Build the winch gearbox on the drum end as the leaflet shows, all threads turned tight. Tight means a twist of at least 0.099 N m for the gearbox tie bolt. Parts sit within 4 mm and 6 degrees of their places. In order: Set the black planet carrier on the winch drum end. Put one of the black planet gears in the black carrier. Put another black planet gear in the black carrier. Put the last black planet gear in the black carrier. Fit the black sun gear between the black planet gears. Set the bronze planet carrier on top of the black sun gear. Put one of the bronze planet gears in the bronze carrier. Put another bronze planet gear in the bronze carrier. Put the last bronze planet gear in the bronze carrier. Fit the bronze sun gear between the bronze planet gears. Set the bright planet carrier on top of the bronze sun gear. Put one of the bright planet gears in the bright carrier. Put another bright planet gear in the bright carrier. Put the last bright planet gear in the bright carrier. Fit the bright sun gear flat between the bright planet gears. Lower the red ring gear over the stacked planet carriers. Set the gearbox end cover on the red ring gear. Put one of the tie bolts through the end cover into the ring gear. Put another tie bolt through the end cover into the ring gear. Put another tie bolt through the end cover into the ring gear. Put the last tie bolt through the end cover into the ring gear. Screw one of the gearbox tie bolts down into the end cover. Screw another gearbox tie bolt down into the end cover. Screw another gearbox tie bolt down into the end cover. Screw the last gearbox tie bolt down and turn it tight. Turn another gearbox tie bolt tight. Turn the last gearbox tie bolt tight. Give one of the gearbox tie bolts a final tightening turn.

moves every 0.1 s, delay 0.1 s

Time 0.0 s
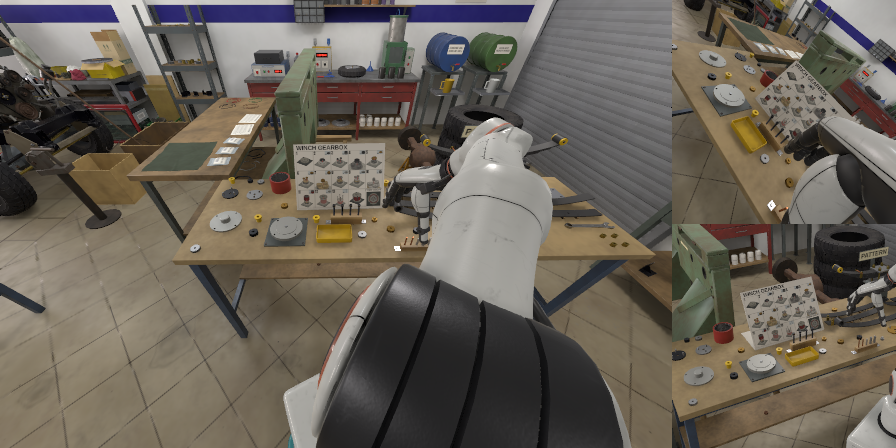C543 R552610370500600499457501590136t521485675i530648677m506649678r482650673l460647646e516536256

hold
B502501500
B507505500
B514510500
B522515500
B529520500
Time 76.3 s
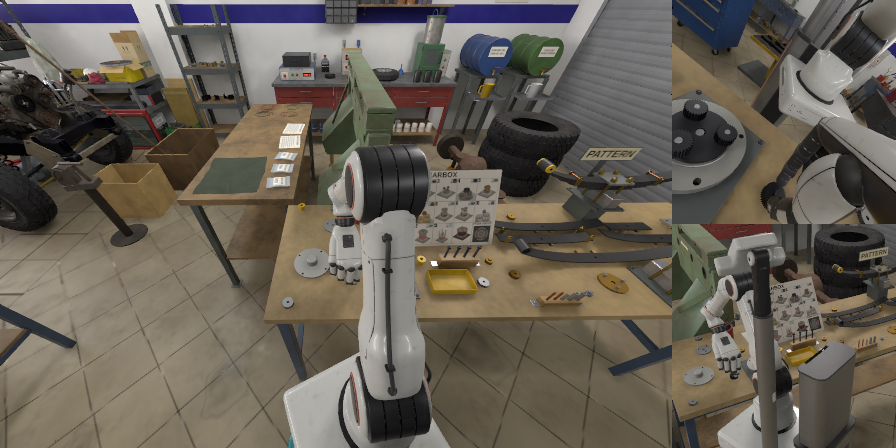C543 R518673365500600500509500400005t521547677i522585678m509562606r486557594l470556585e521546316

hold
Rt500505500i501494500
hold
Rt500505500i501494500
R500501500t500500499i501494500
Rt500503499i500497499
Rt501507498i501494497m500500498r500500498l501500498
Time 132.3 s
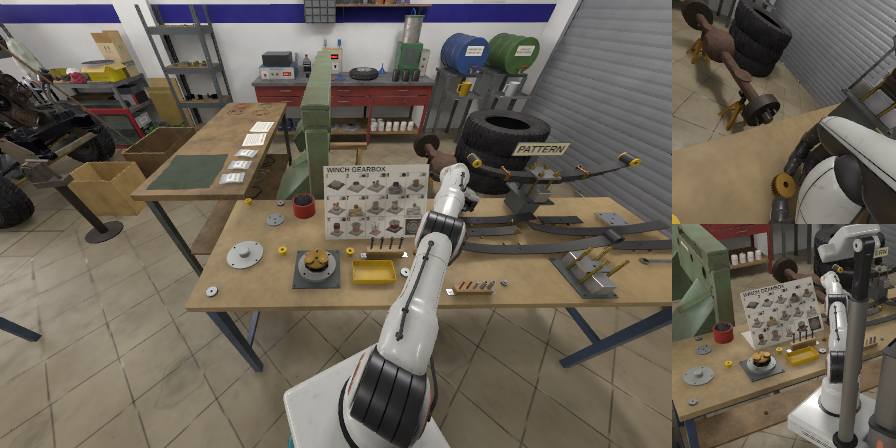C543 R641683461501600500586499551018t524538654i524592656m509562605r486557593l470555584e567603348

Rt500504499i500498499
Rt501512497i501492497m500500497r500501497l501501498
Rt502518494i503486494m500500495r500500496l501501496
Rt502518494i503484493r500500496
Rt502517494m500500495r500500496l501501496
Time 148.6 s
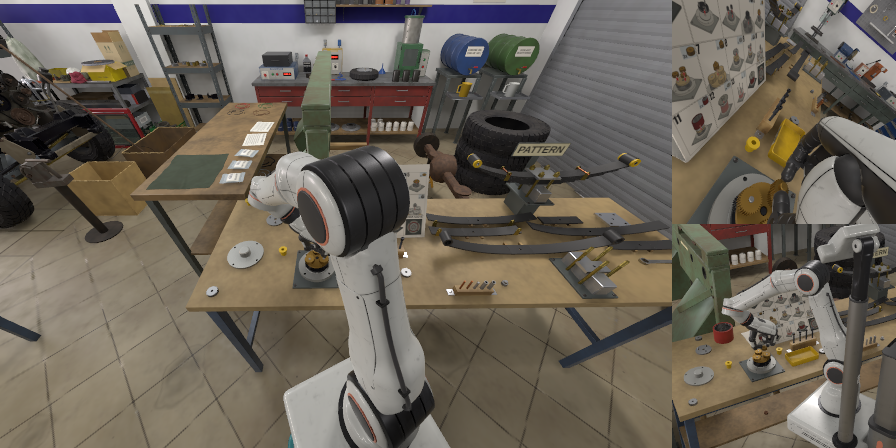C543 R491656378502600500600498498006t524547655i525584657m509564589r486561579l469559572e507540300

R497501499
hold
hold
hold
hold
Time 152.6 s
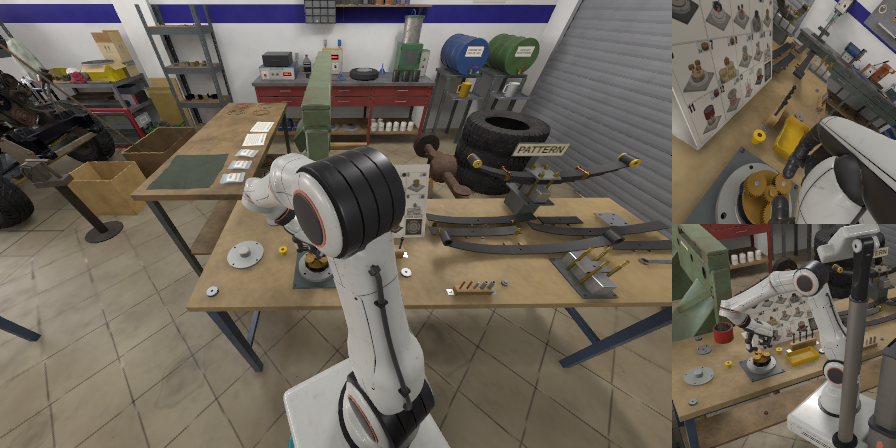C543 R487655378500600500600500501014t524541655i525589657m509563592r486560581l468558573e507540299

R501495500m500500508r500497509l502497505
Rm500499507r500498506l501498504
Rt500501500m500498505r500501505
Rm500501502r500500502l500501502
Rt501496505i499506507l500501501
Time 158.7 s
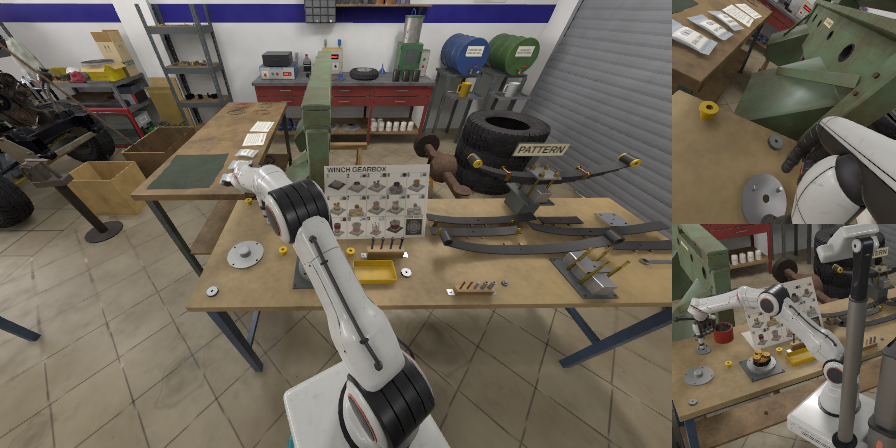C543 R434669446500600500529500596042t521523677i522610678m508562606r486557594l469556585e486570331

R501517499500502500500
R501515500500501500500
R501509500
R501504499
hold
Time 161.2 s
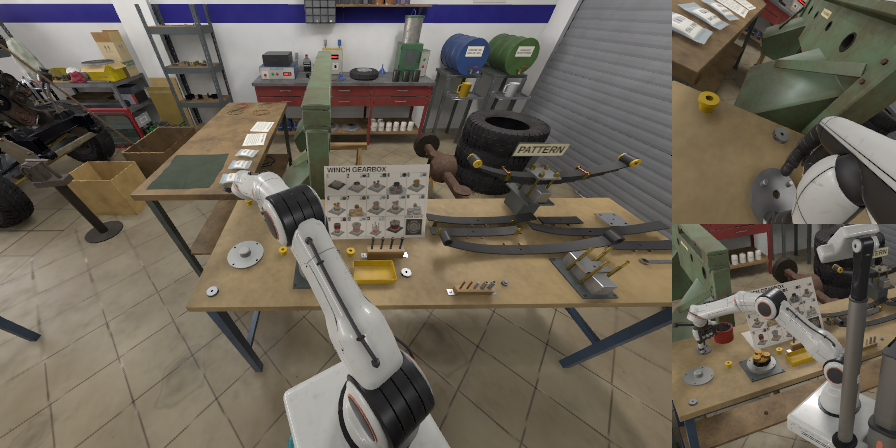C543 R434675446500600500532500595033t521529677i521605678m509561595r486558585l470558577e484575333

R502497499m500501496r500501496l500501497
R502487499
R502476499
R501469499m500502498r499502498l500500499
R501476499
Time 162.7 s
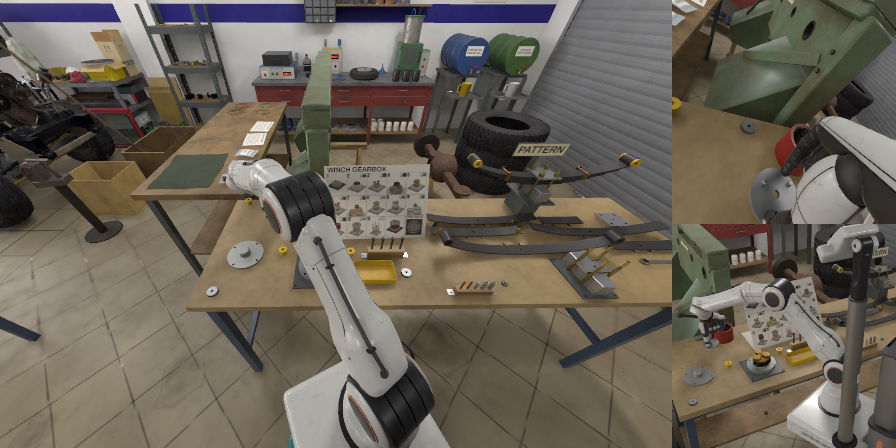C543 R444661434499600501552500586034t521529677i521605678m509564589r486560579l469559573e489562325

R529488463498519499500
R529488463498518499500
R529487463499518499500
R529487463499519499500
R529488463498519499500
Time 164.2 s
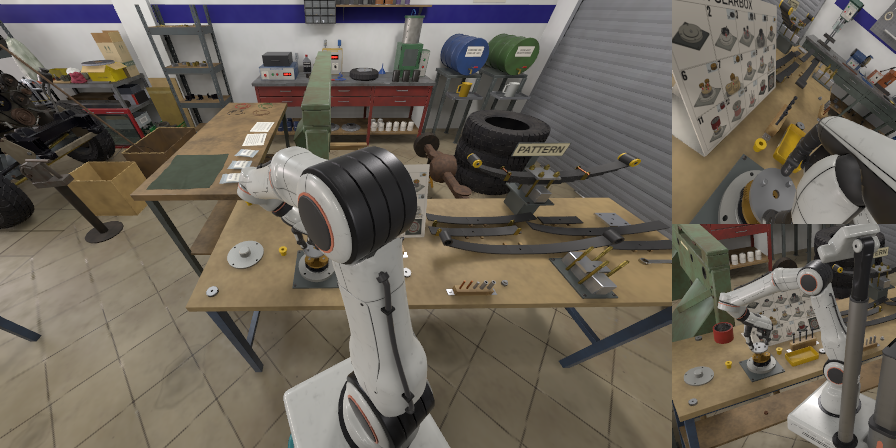C543 R486649379499600501600501505034t521529677i521605678m509564589r486560579l469559573e509539297

R502504498
hold
hold
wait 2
R501502499
R501506499
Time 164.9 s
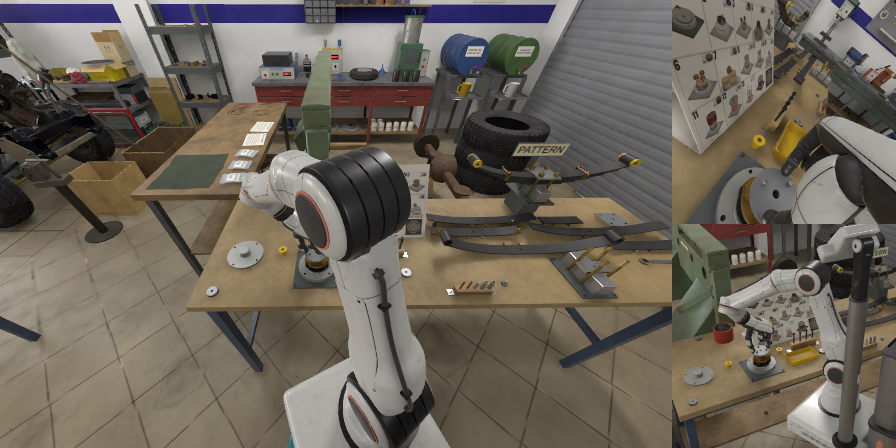C543 R487652379500600500600500504034t522529677i521605678m509564589r486560579l469559573e508540298

R501508499
R500506500
R500503500
hold
R501500499
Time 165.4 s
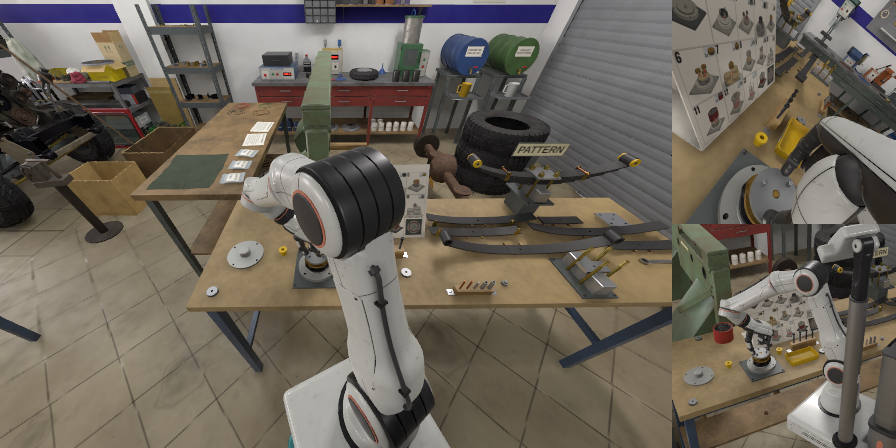C543 R487655379500600500600500504034t521529677i521605678m509564589r486560579l469559573e507540299

hold
R501501499i504473494r500501500
Rt501520495i503481496m500499504r500499502l501499502
Rt500503499i501497499m500497510r500498509l501499503
Rt500491500i501509500m500499509r500498508l501497510
Rt499489500i500511500m500498511r500499505
Rt500487500i500512500m500500508r500497505
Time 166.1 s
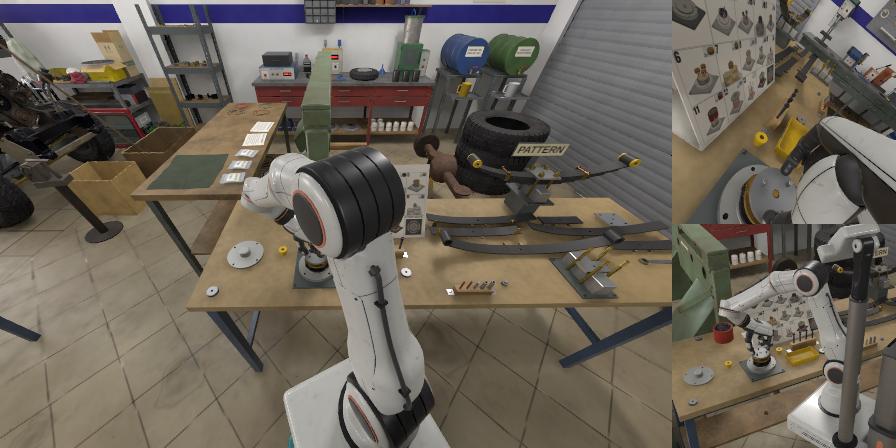C543 R487655379500600500600500504038t522526677i522608678m509562598r486558588l469556580e507540299

Rt500490500i500505500r500498505l500500503
Rt500496500i500500501r500500503l501500502
Rt500501500i500498500r500501502
Rt500503500i500498500
Rt500503500
hold
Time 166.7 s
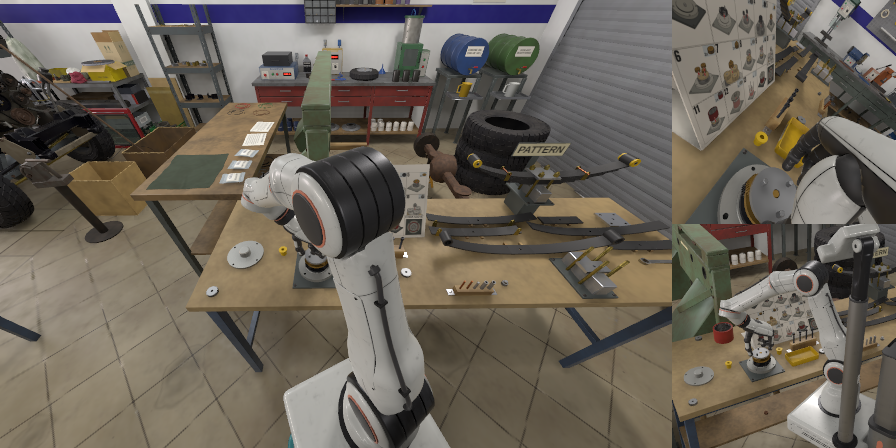C543 R487656379500600500600500504050t521517677i521615678m509562605r486557593l470556585e507540299

hold
R501488499
R501477499
R501473499
R501477500
R501486500
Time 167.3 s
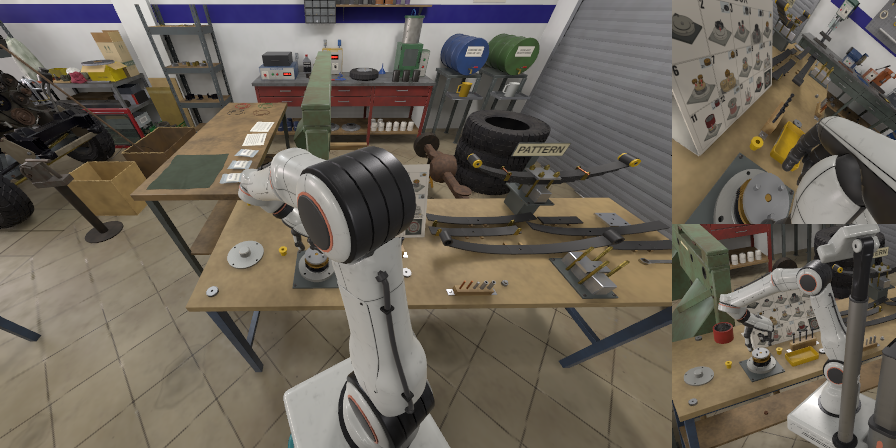C543 R487648378500600500600500504049t521518677i521615678m509562605r486557593l470556585e509539296

hold
hold
hold
hold
Rt500499500i500502500
Rt500492501i499510501
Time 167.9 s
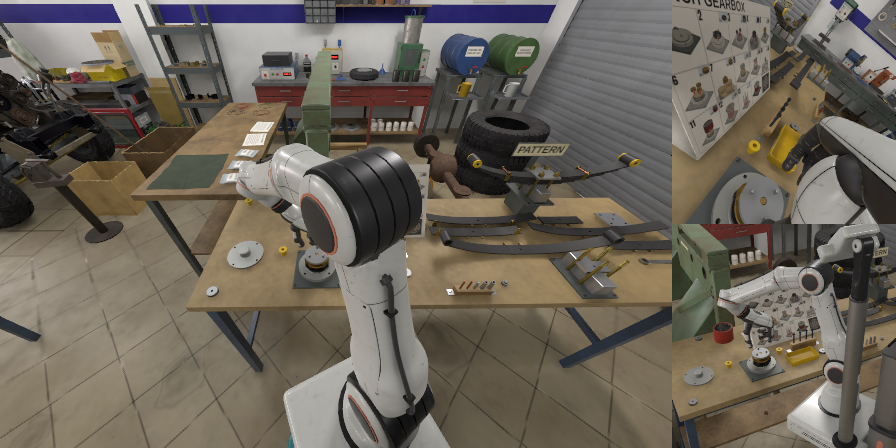C543 R487645379500600500600500504049t521518677i521615678m509562605r486557593l470556585e510538295

Rt500480501i500521501
Rt501477500i500528498
Rt501477498i501518498
Rt500485498i500511498
hold
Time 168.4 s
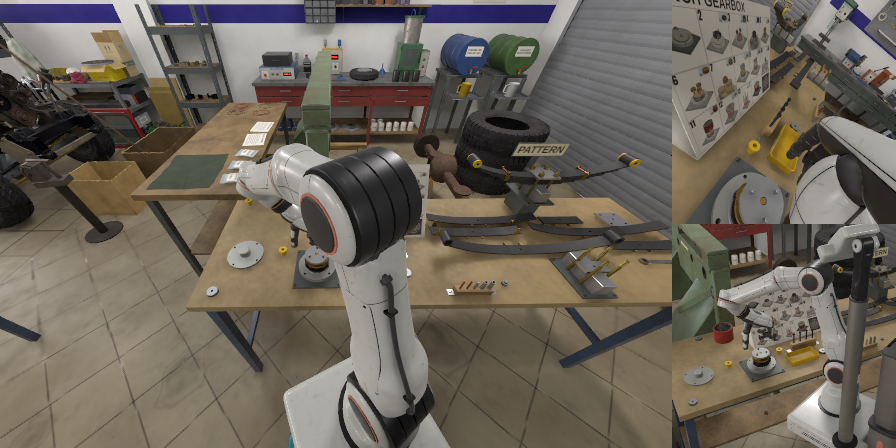C543 R487645379500600500600500504090t522492677i521644677m509562605r486557593l470556585e510538295

Ri500502499
hold
hold
hold
hold
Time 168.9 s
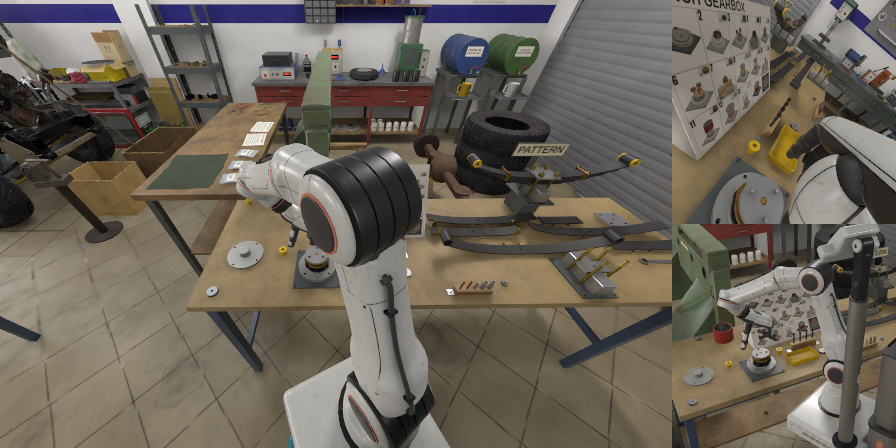C543 R487645379500600500600500504096t521484675i521643678m509562605r486557593l470556585e510538295

hold
R496499498t500509501i500497500
R492499497t500515501i500492500
R490500496t500515501i500493500
R490500496t500512500i500494498
R487500495t500513500i500492499
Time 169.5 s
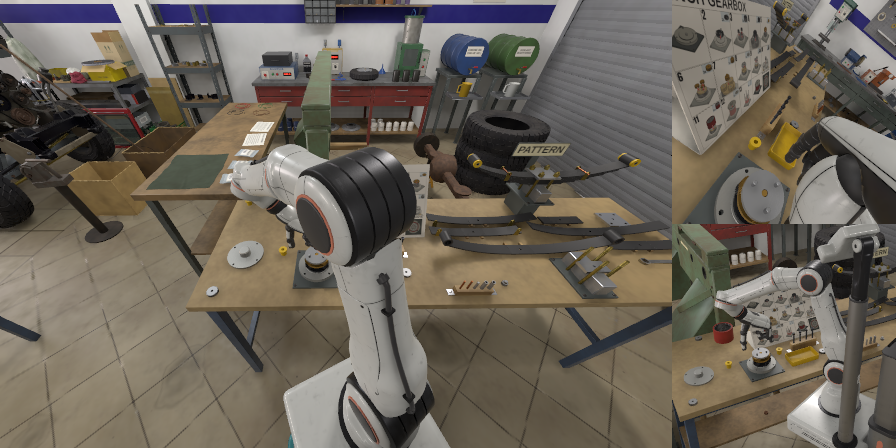C543 R484645377500600500600499504076t522500677i521633679m509562605r486557593l470556585e509539296

R483501494t500513500i500490500
R481502493t500512500i500488500
R480501493500499501500t500510499i500488500
R480501493t500509495i500489496
R480502493t500509488i500488487
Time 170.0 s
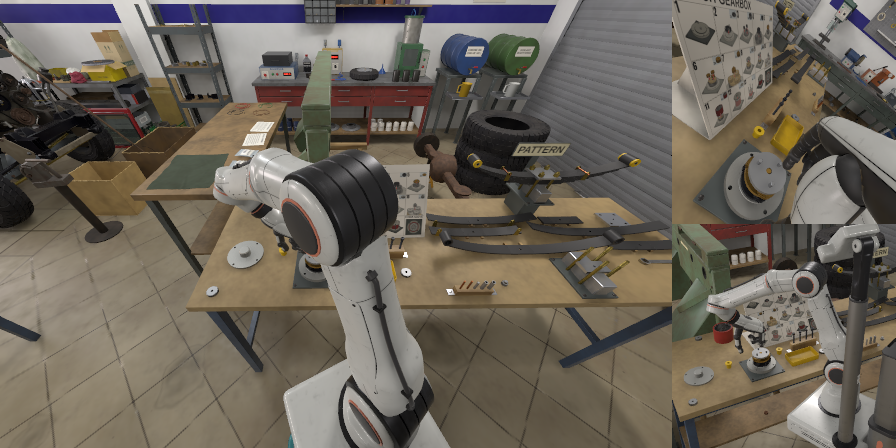C543 R473645374500600501600500504048t522519676i521616678m509562605r486557593l470556585e505540297

R480503493t501509483i502488479
R480503493t500503491i502490484
R480503492t501504490i501497492
R480502493499499501500t501506494i500498499
R480503493i500499500
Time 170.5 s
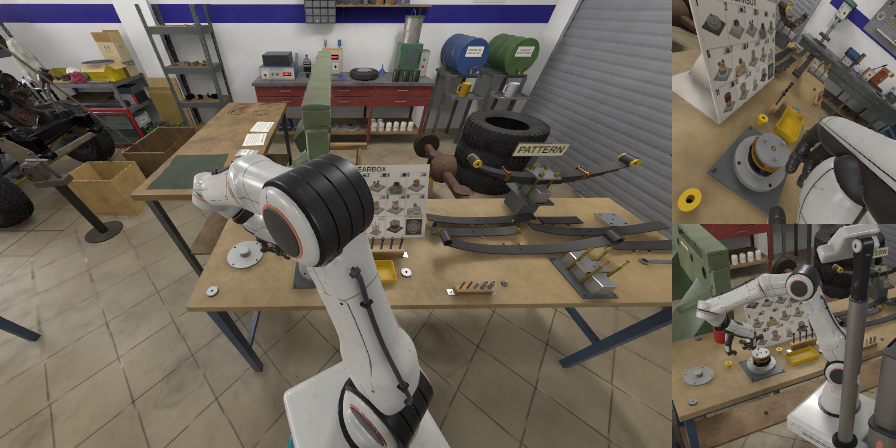C543 R463647371500600501600500504030t523529660i523599656m509562605r486557593l470556585e499542298

R480503493t501503499
R480504492
R480504493
R481504493
R480504493500499501500
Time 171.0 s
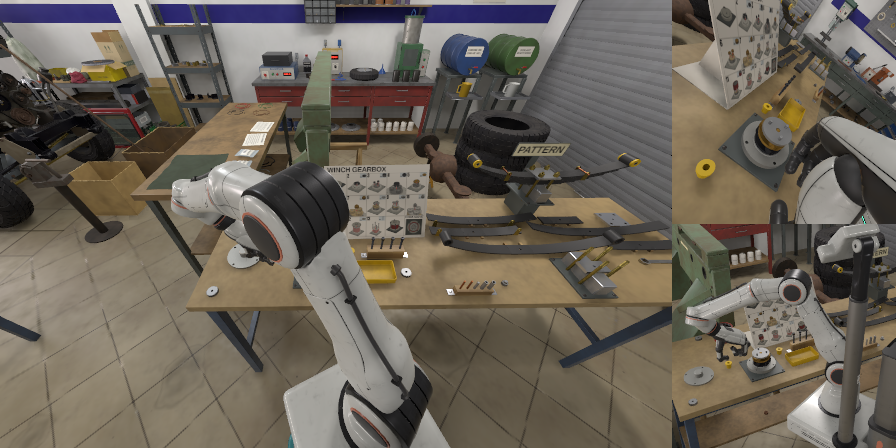C543 R450650367500600500600500505024t524535655i524599657m509562605r486557593l470556585e493545300

R481505493
R480505493
R481505493
R481505493
R481505493
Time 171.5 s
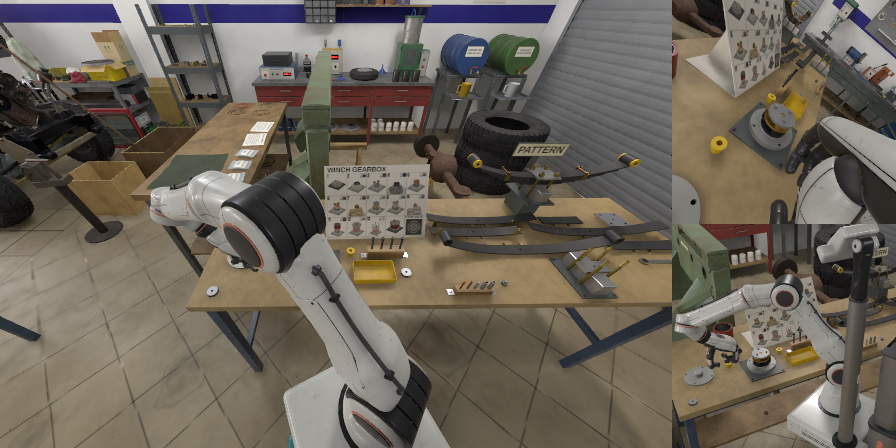C543 R439653363500600500600500506024t524535655i524598657m509562605r486557593l470556585e486549301

R481505493500499501500
R481506493
R481506493
R481506493
R481506493
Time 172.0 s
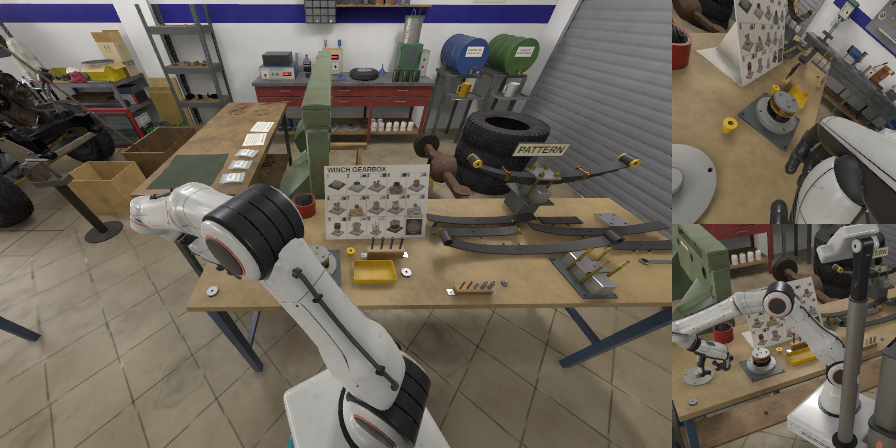C543 R428656359500600500600500507024t524535655i524598657m509562605r486557593l470556585e478554302

R481506493
R481506494500499501500
R481507494
R481507493
R481508493
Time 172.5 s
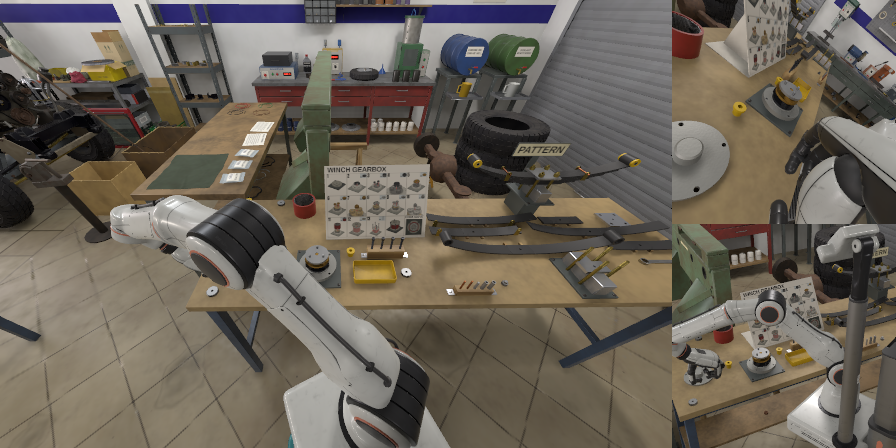C543 R417660356500600500600500507024t524535655i524598657m509562605r486557593l470556585e471561303

R482507493
R482507494500499501500
R483507494
R484507494
R486506495
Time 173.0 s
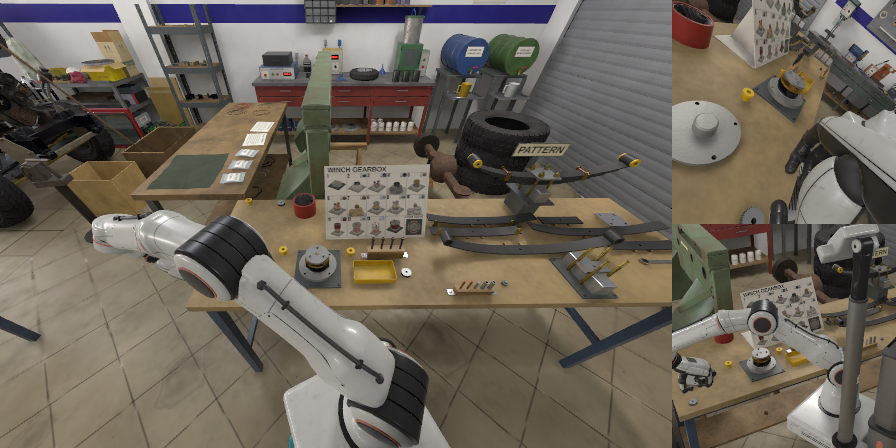C543 R406665353500600500600500508024t524535655i524598657m509562605r486557593l470556585e463569303

R488505495
R491504496
R492504497500499500500
R493503497
R496501498
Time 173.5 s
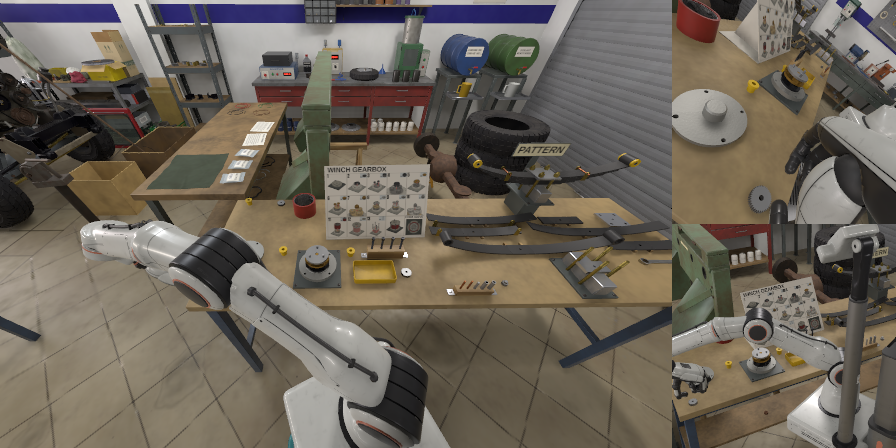C543 R400668351501600500600499509024t524535655i524598657m509562605r486557593l470556585e459575303

R499499499500500501500
hold
hold
R502507502
R501515504
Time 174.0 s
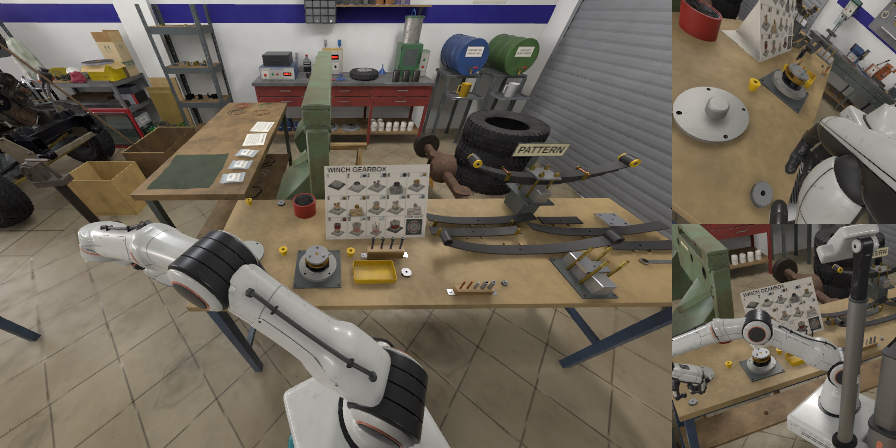C543 R399669350500600500600500509024t524535655i524598657m509562605r486557593l470556585e458576303

R501520505
R501520504
R501519502
R501516500
R501511500
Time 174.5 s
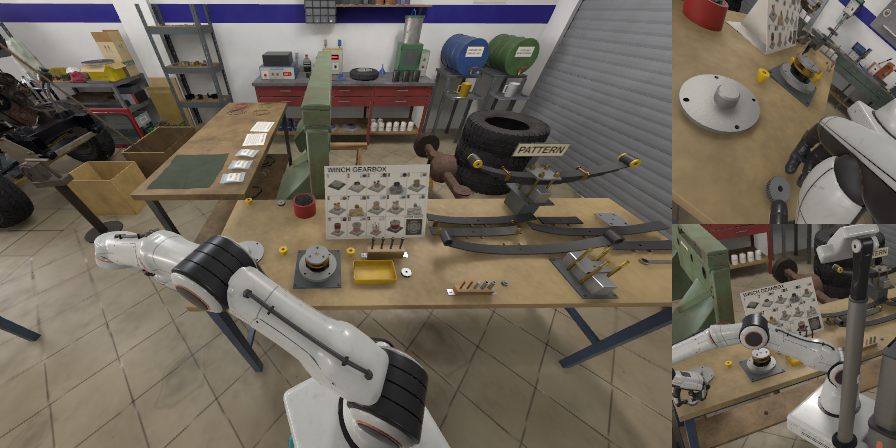C543 R399680352500600500600500509024t524535655i524598657m509562605r486557593l470556585e456581304

R502508500
hold
R501503500
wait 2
Rt500505500i500496501
hold
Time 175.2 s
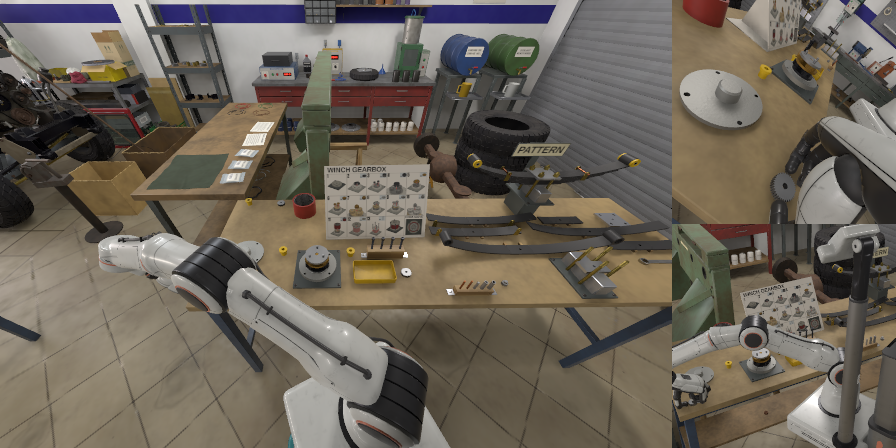C543 R399682352500600500600500509023t524535655i524598655m509562605r486557593l470556585e455582305

hold
Ri500497501
Rt500502500i500497501
Rt500497500i500497501
Rt500501499i500498500l500500499
Rt501509497i501492498m500500496r500501497l500500497
Rt502516494i503486494m500499495r500500496l501500496
Rt502516494i503485494m500500495r500500496l501501496
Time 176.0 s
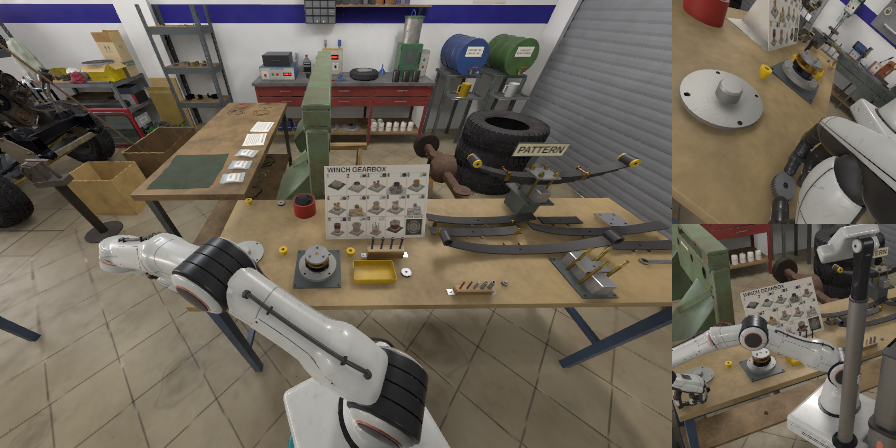C543 R399682353500600500600500509015t524540654i525592655m509562604r486557593l470556583e455582305

Rt502516494i503484494m500500495r500500496l501501496
Ri502484495m500500496r500500496l501501497
Rm500500496r500501496l500501497
Rm500500496r500501496l500501497
Rm500500496r500501496l500501497
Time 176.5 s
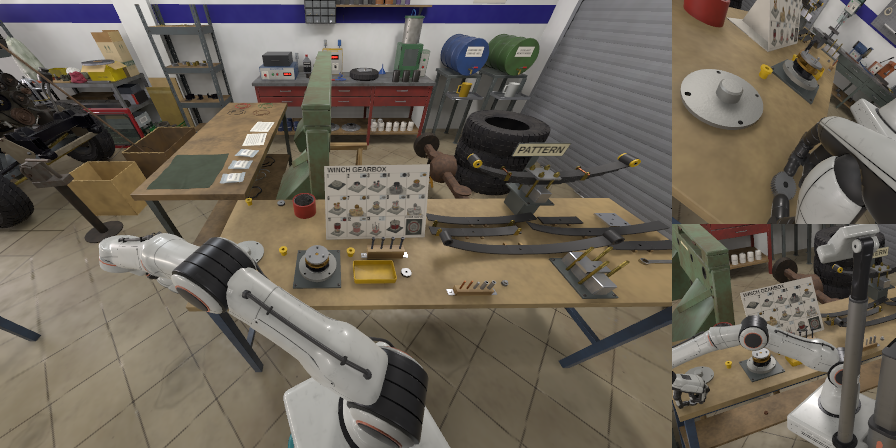C543 R399682353500600500600500509013t525542654i525592655m509561596r486557586l470557577e455582305

R501495499t501516494m500500496r500501496l500501497
R502483499
R509471502i503484493m500501497r499502498l500501498
R521465507
R534467512500501500500m500502499r499502499
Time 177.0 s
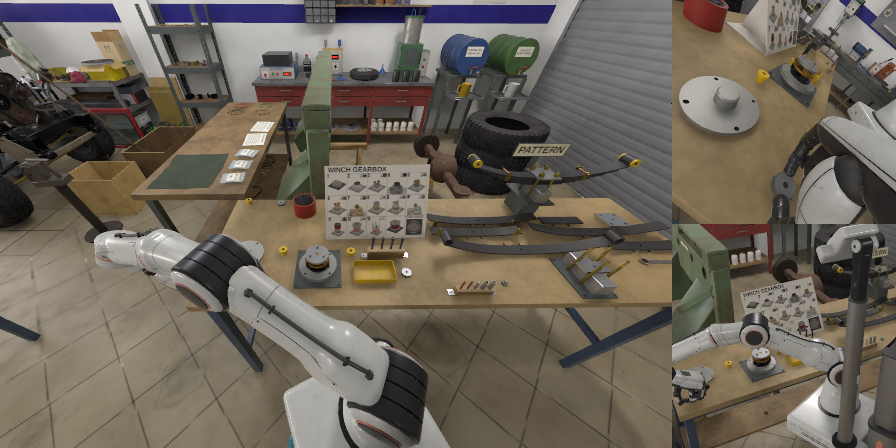C543 R400676353500600500600500509014t524542654i525591655m509562590r486559581l469559573e457578304

R544473515500502500500
R549478516
R549480516500501499500
R550482517
R551485517500502498500
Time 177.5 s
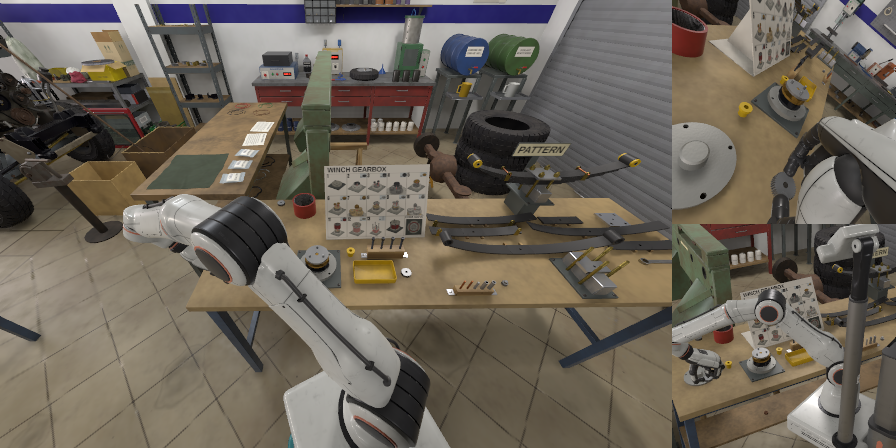C543 R422662361498600500600502507014t524542654i525591655m509564589r486560580l469560572e473559304

R551488517
R552490518500502498500
R553492518
R552494518500502499500
R553495518
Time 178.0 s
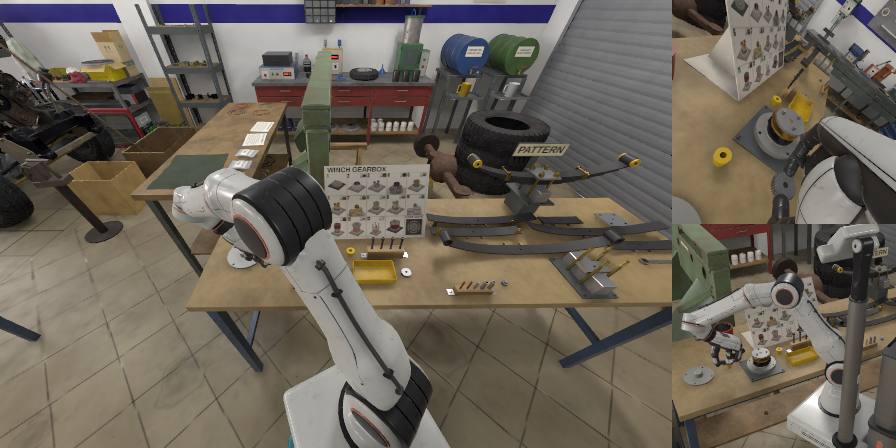C543 R449657371499600500600501505014t524542654i525591655m509564589r486560580l469560572e489549304

R553496518
R552498518501501499500
R550499517501502499500
R545499515
R536500512
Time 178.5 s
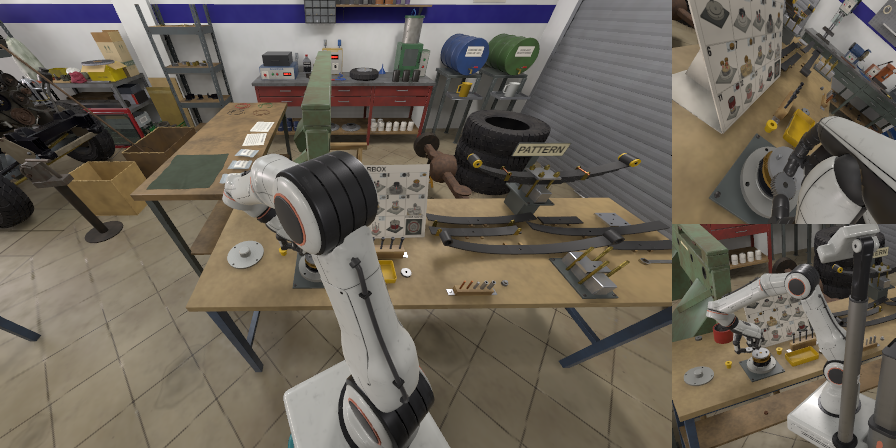C543 R476656381498600500600502503014t524542654i525591655m509564589r486560580l469560572e502543303

R523500507501501498500
R510499503
hold
R500499499500500499500
hold
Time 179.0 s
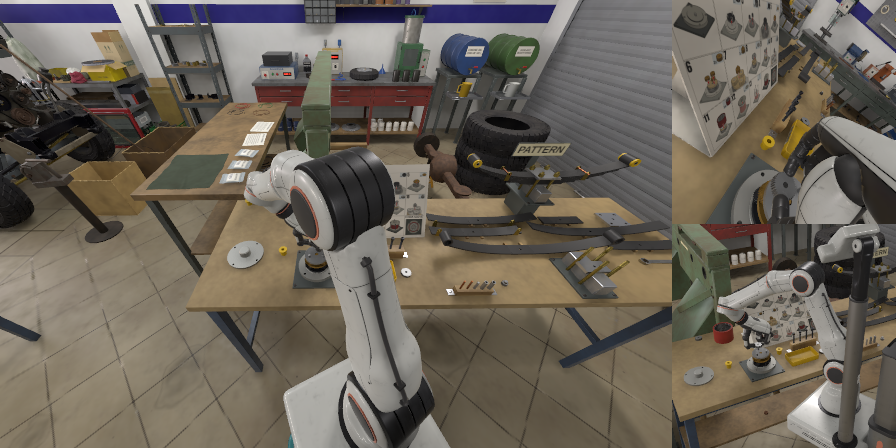C543 R487656384499600500600501501014t524542654i525591655m509564589r486560580l469560572e505542303

R501500500
R501502500
R501505499
R501506498
R501506499
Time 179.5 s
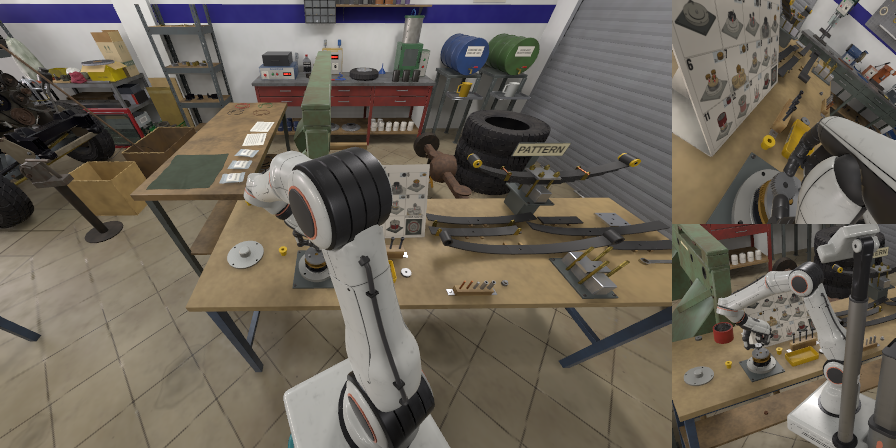C543 R487657384500600500600500501014t524542654i525591655m509564589r486560580l469560572e505543304

R501504499
hold
hold
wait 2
R501503499
R501506499
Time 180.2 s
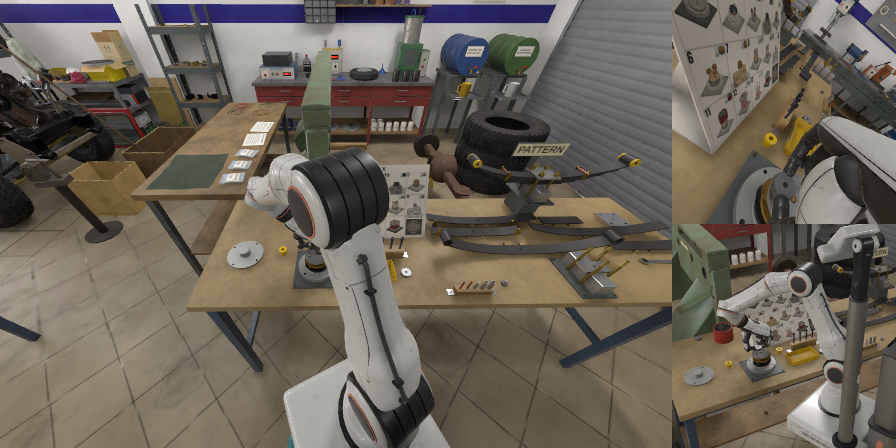C543 R487659384500600500600500501014t524542654i525591655m509564589r486560580l469560572e504543305

R501505499
hold
hold
Rt500508498i501491497
Rt500501500i500499500
Rt500499500i500501500
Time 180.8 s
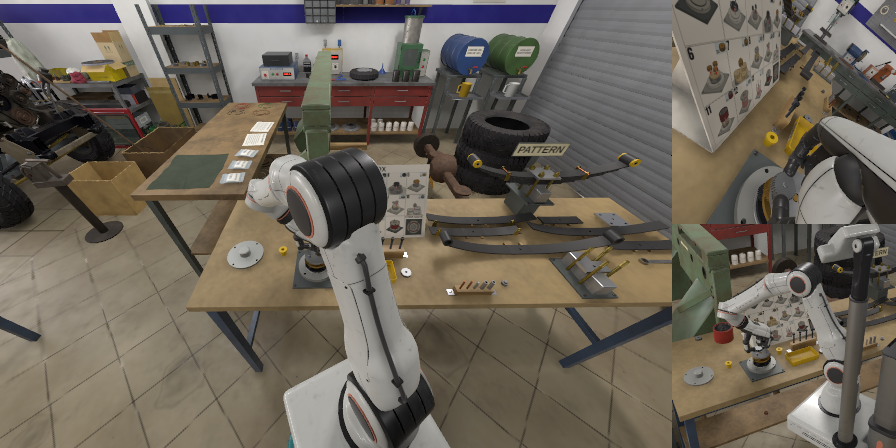C543 R487661384500600500600500502015t524541654i525591655m509564589r486560580l469560572e504543305

Rt500499499i500502500
Rt500498499i500502500
Rt500499500
Rt500499500i500502501
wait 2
Ri499502501
hold
Ri499502502r501500500l499500500
Ri499502502
R501495499
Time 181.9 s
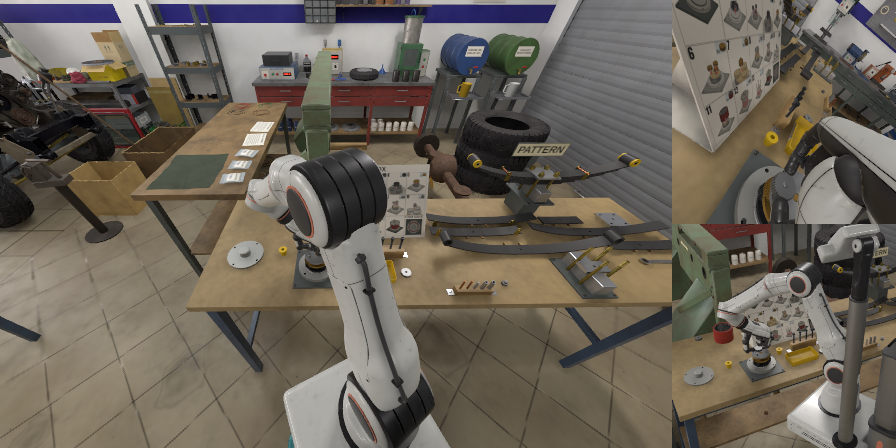C543 R487661384500600500600500502019t524538654i524594655m509564589r486560580l468560572e504543305

R501484499
R498479506500497500500t500498500i500503500m500499503r499499502l501500502
R493481516500491500500t500497501m500499508r499499505l502496504
R487490525500486500500i500502500m500499508r499499505l501498504
R484497530500484500500m500500509r500498509l501498507
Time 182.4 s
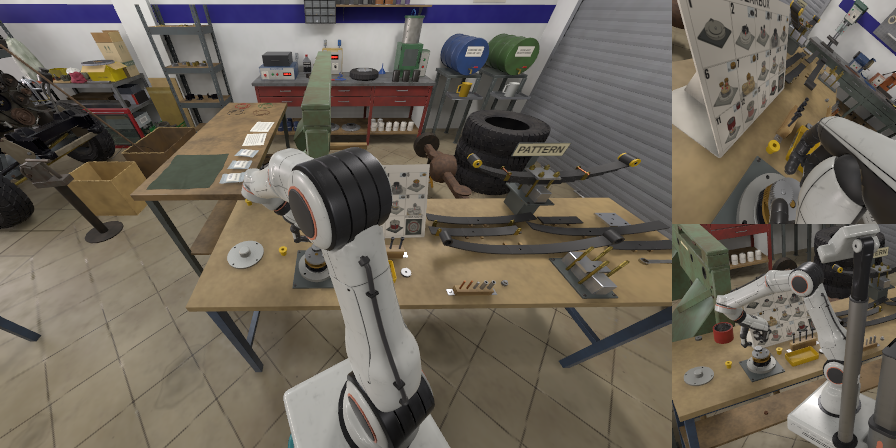C543 R484653389500600500599500511023t524536654i524598656m509563595r486559583l469557576e505542304

R484502531500483500500m500499508l501499506
R484503533501482500500r500499507l500500504
R484502533501482501500r500500503l501500502
R484502532501482501500m500500501r500500502l501500502
R484502532502482501500
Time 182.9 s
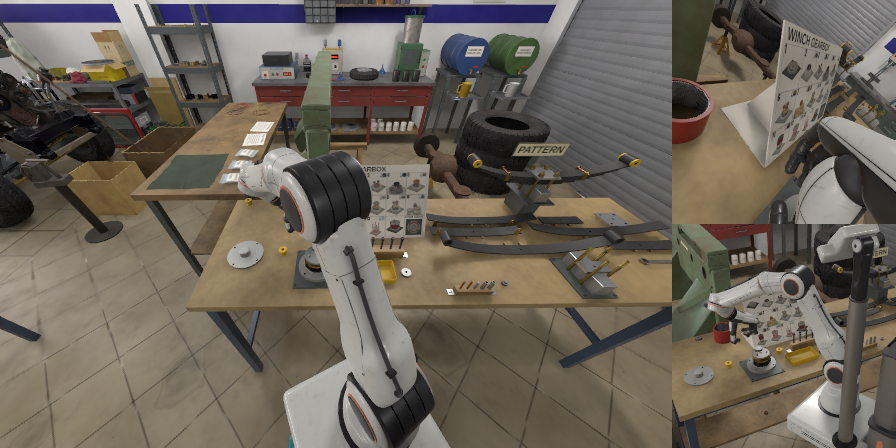C543 R475654406501600498591500542024t524535655i524598656m509562604r486557593l469556583e501547310

R483503532502482501500l500499502
R483502532502482501500
R483502532502482501500
R484502532502482501500
R484502533501483501500
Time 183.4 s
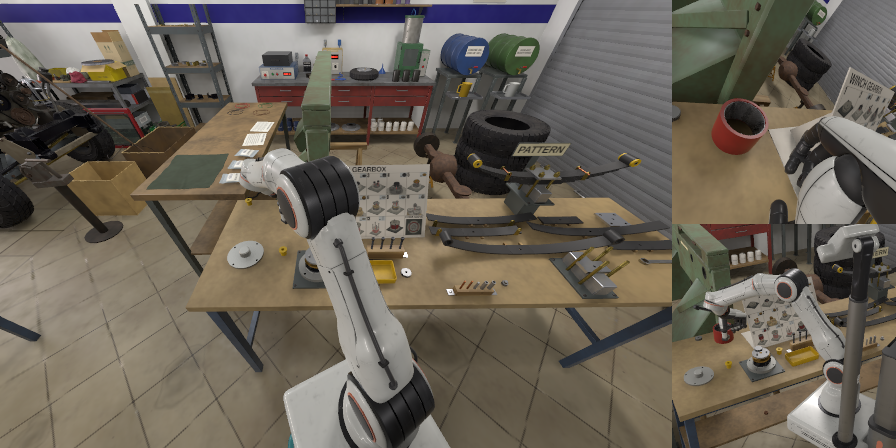C543 R465656424501600499571500570024t524535655i524598656m509562605r486557594l469555585e497552317

R484502533501483501500
R483502533502482502500
R484502532502482502500
R484502532502482501500
R483503533502482501500
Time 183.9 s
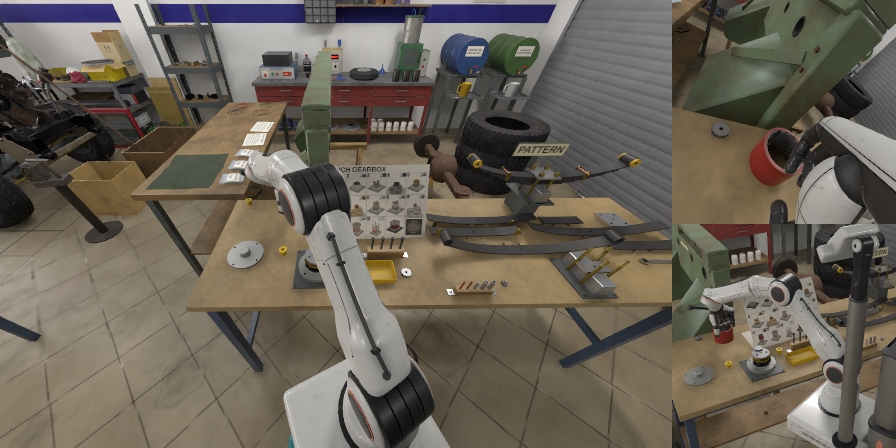C543 R456658442501600498545501589024t524535655i524598656m509562605r486557594l469555585e495559325

R483503533502482502500
R484502533501482502500
R484501533501483501500
R484502532502483501500
R484502533502482502500
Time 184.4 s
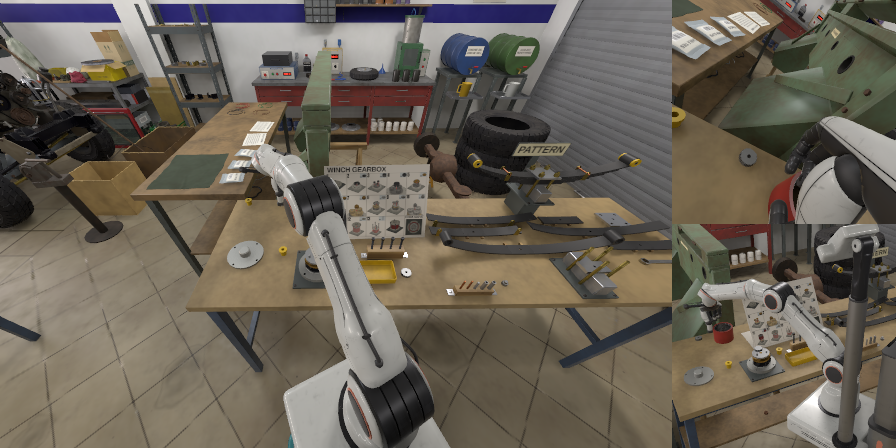C543 R447660460502600498513502599024t524535655i524598656m509562605r486557594l469555585e493571336

R485503531502484502500
R487506527502486502500
R489509523501488502500
R492514517501491502500
R496520509501495502500
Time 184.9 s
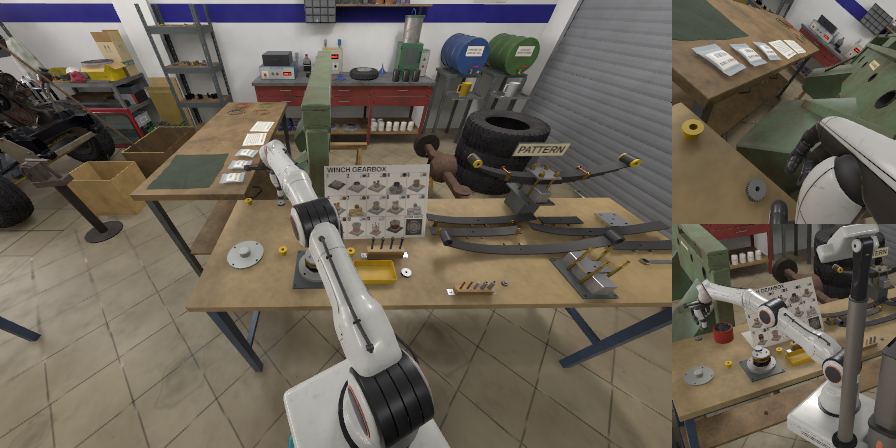C543 R439664474501600499485502599024t524535655i524598656m509562605r486557594l469555585e492593348

R499515504
hold
hold
hold
R498507499
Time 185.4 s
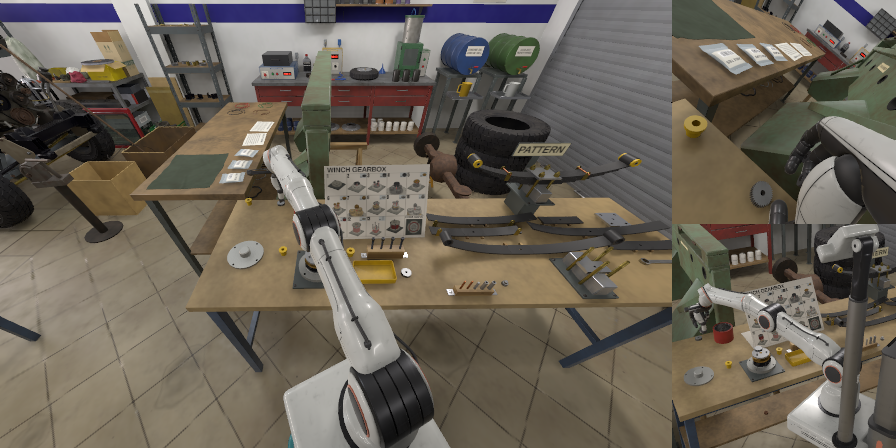C543 R438669476500600499483501598024t524535655i524598656m509562605r486557594l469555585e492600350

R496515499
R495521498
R496520498
R498518499
R500516499
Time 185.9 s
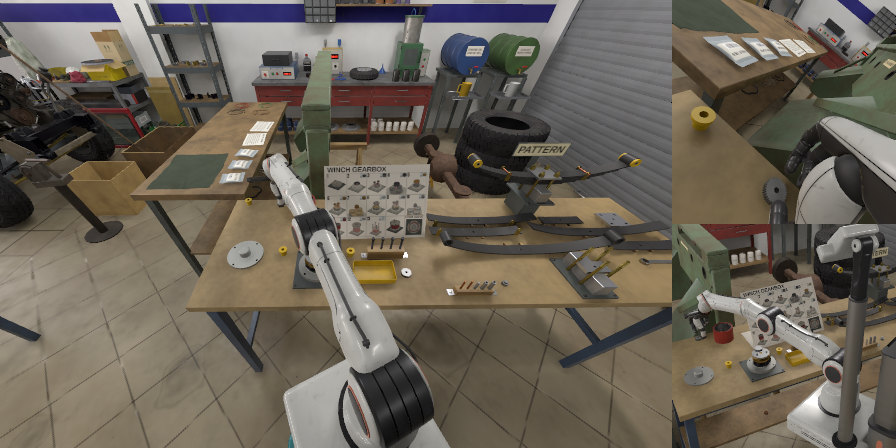C543 R436678476500600499483501599024t524535655i524598656m509562605r486557594l469555585e491604350

R501512499
R501508499
R501505499
hold
hold
Rt500506500i500496501
